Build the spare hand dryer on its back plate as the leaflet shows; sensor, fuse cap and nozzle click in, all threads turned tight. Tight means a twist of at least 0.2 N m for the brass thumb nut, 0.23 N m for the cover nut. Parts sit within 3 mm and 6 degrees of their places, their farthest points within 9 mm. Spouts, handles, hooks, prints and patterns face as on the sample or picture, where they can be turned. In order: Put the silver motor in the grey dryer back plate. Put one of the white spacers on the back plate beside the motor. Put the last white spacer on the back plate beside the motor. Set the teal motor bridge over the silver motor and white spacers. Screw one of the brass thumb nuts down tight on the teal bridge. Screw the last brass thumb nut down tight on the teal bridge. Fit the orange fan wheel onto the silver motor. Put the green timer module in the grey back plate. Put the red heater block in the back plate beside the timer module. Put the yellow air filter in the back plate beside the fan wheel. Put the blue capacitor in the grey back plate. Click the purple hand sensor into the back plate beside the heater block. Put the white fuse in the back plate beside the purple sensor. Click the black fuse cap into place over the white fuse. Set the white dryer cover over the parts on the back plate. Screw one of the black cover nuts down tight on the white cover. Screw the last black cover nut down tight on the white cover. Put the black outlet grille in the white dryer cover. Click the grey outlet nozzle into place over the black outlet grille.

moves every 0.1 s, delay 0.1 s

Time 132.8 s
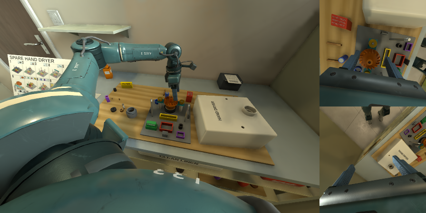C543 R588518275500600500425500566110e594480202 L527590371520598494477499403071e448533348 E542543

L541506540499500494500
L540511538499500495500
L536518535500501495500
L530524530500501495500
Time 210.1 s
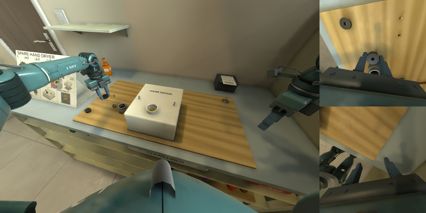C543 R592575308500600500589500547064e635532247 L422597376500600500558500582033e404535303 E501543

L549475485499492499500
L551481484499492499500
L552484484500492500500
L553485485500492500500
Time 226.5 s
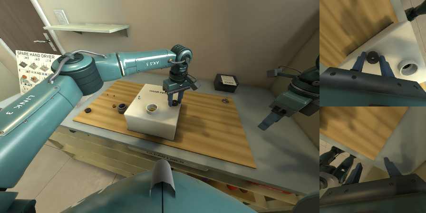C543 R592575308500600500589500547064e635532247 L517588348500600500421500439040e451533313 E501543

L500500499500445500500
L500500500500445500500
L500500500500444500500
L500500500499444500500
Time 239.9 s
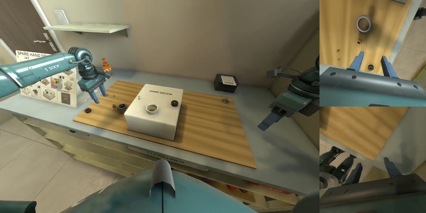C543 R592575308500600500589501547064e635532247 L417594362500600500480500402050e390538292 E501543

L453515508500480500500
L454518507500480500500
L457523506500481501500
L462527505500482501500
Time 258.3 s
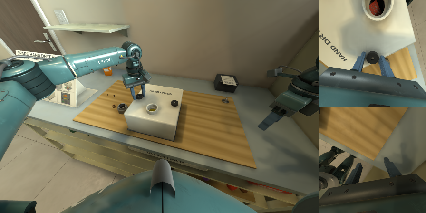C543 R592575308500600500589500547064e635532247 L473588360499600500426499433040e418535309 E501543

L500499500500445499500
L500500500500445499500
L500500500500444500500
L500500500500444500500
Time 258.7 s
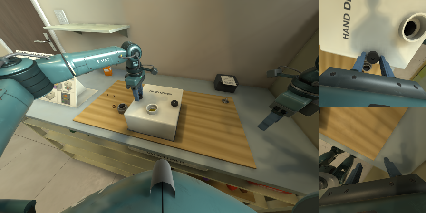C543 R592575308500600500589500547064e635532247 L473588360500600500487500401040e418534309 E501543

L500500500500444500500
L500500500499444500500
L500500500499445500500
L500500500500445500500
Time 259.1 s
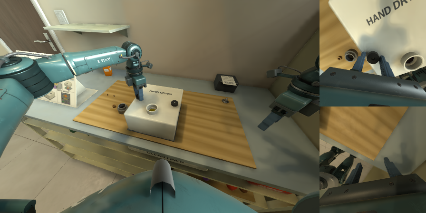C543 R592575308500600500589500547064e635532247 L473588360500600499571500430040e418534309 E501543

L500500500500445500500
L500499500500444500500e500493499
L500499500500444500500
L501500499500445500500
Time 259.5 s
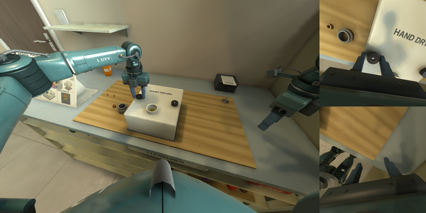C543 R592575308500600500589501547064e635532247 L473588360500600499600500503040e418532309 E501543

L500500500500445500500
L500500500500444500500
L500500500500444499500
L500500500500445499500
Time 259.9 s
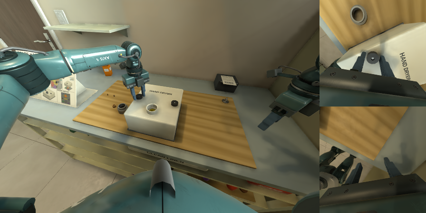C543 R592575308500600500589500546064e635532247 L473588360500600500567500574040e418531309 E501543

L500500500499445500500
L500500500499444500500
L500500500500445500500
L500500500500453500500
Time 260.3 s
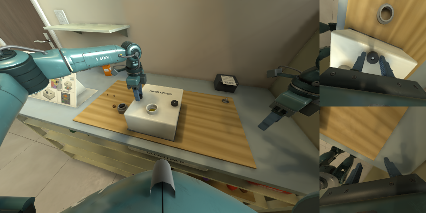C543 R592575308500600500589500547064e635532247 L473588360500600500493500600040e418530309 E501543

L500500500500464500483e501494499
L500500500500480500500
hold
hold
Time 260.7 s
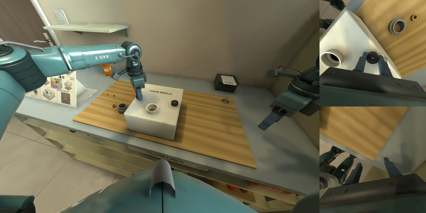C543 R592575308500600500589501547064e635532247 L473588360500600501460499592033e418528308 E501543

L500501500500500500500
hold
L500501500500502500500
L500501500500514500500
L500501500500527500500
L500501500500541500500
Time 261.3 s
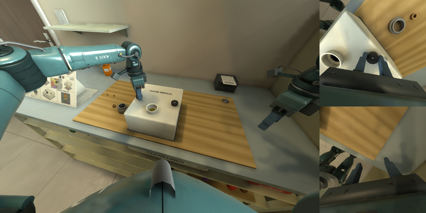C543 R592575308500600500589500547064e635532247 L473588360500600501467500594032e418528309 E501543

L500501500500550500500
L500501500500555500500
L500501500500556500500
L500501500500555500500
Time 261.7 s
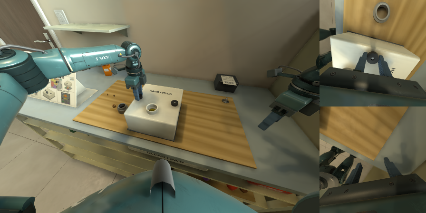C543 R592575308500600500589500547064e635532247 L473588360501600500543500590032e418531309 E501543

L500501500500555500500
L500501500501556500500
L500501500501556500500
L500501500501556500500
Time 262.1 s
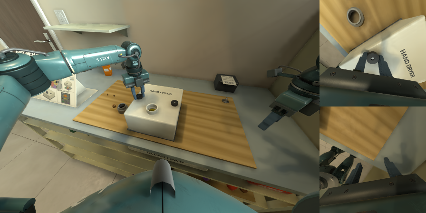C543 R592575308500600500589501547064e635532247 L473588360500600499595500531032e418532309 E501543

L500501500501556500500
L500501500501555500500
L499501500501556500500
L499501500501556500500e498499499
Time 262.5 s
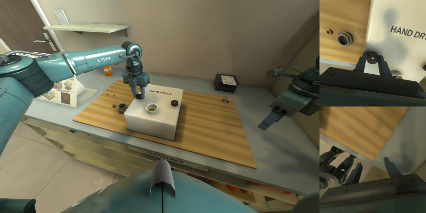C543 R592575308500600500589501547064e635532247 L473588360500600499588500452032e419534309 E501543

L499501500501555500500
L499501500501555500500
L499501500501556499500
L499501500501556499500
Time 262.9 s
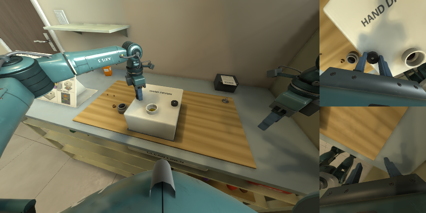C543 R592575308500600500589501547064e634532247 L473588360499600499526499404032e419534309 E501543

L499501500501556499500
L499501500501555499500
L499501500501555499500
L499501501501556499500
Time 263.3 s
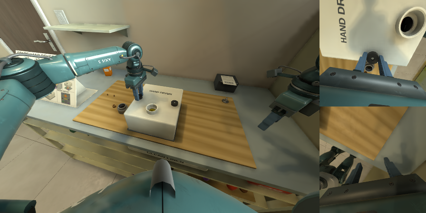C543 R592575308500600500589501547064e634532247 L473588360499600499457499410032e418535310 E501543

L499501501501556499500
L499501501501555499500
L499501501501555499500
L499501501501556499500
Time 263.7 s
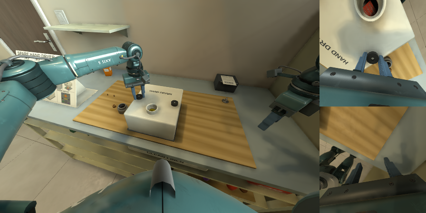C543 R592575308500600500589501547064e634532247 L473588360499600500402499479032e418536310 E501543

L499501501500554499500
L500501501500546499500
L500501501500536499500
L500501501500521499500
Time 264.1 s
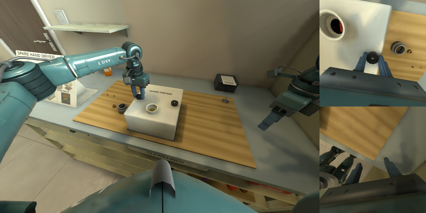C543 R592575308500600500589500547064e635532248 L473588360499600500413499549032e418537310 E501543

hold
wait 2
L500501501500500499510
L500501501500500499508
hold
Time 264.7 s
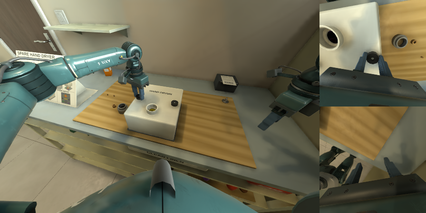C543 R592575308500600500589500547064e635532248 L473588360499600501420499560032e418537310 E501543

hold
hold
hold
L500499500500493499500
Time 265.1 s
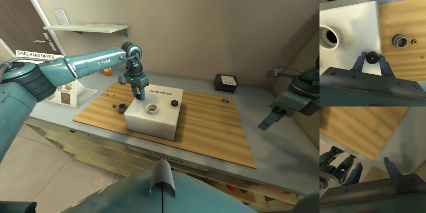C543 R592575308500600500589500547064e635532247 L473588360500600501420499559040e418537309 E501543

L500499499500480499500e498496499
L500500499500467500500
L500500500499456500500
L500500500499450500500
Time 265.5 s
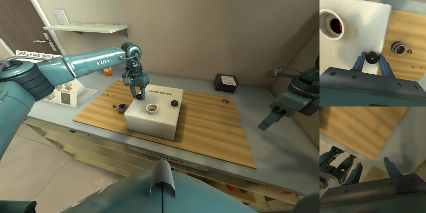C543 R592575308500600500589500547064e635532247 L473588360500600501404500529040e417536309 E501543

L500499500500447500500
L500499500500447500500
L500500500500447500500
L500500500500447500500
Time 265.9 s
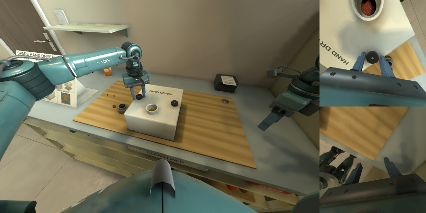C543 R592575308500600500589500547064e635532247 L473588360499600500411500454040e418536309 E501543

L500500500500447500500
L500500500500447499500e500496500
L500500500500447499500
L500499500500447500500
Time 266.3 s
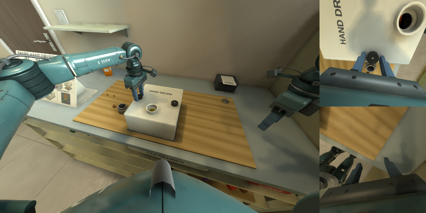C543 R592575308500600500589500547064e635532247 L473588360499600500469500405040e418535309 E501543

L500500500499447500500
L500500500500447500500
L500500500500448500500
L501500500500447500500
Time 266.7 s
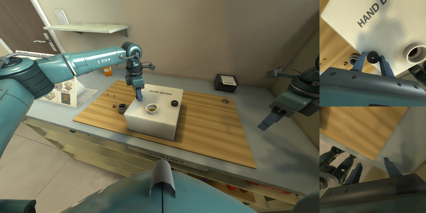C543 R592575308500600500589500547064e635532247 L473588360499600500552500414040e418534309 E501543

L501500500500447499500e499496499
L500500500500447499500
L499499500500447500500
L500500500499447500500
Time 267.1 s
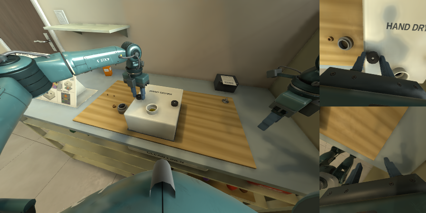C543 R592575308500600500589501546064e635532247 L473588360500600500597500475040e418533309 E501543

L501500500499447500500
L500500500500447500500
L500500500500447500500
L500500500500452500500
